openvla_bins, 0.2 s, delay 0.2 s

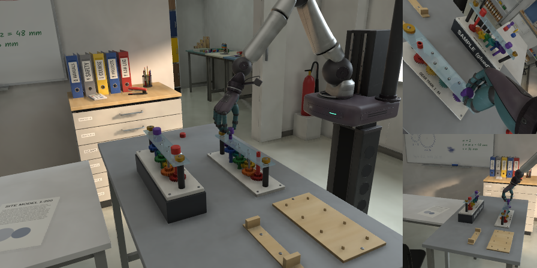R 113 -21 1219, 17 89 43, -76 40 -52, 22, tips 15 30 124, 21 66 125, 4 67 125, -13 62 122, -28 64 109. Base. Camera 532, -4 -94 -34

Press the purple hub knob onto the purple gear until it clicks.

128 131 129 127 128 128 19 128 128 128 128 128 128 128 128 128 128 128 128 128 128 128 128 128 128
